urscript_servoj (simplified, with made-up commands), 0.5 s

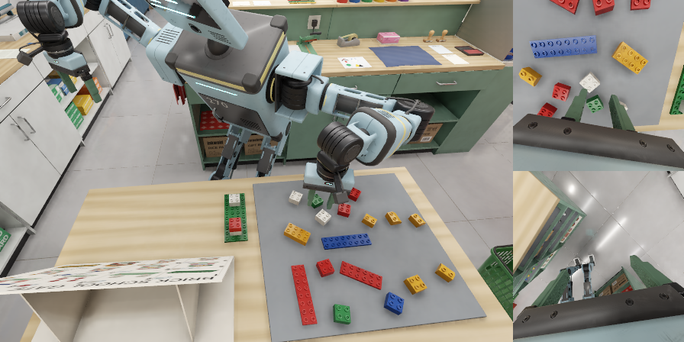R joints 12 132 37 108 131 -87 38, 434 -313 220, 0 0 -100, 0 -100 0, 110. L joints 115 93 -69 123 -82 101 49, 362 455 77, 1 -1 -100, 30 -95 1, 41. Torso joints 337. Base. Camera 789 495 625, -60 -33 -73, -49 87 0
right: servoj([0.2168, 2.3124, 0.6418, 1.8885, 2.2835, -1.5135, 0.6630])
right: rq_move(0)
left: servoj([2.0037, 1.6210, -1.2019, 2.1491, -1.4282, 1.7628, 0.8512])
left: rq_move(161)
set_torso([0.337])
set_base([0.000, 0.000, 0.0000])

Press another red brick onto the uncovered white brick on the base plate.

right: servoj([0.2220, 2.3149, 0.6449, 1.8829, 2.2869, -1.5205, 0.6613])
left: servoj([2.0011, 1.8694, -1.2709, 2.1400, -1.4436, 1.6897, 0.4563])
set_torso([0.334])
set_base([0.000, 0.000, -0.0002])
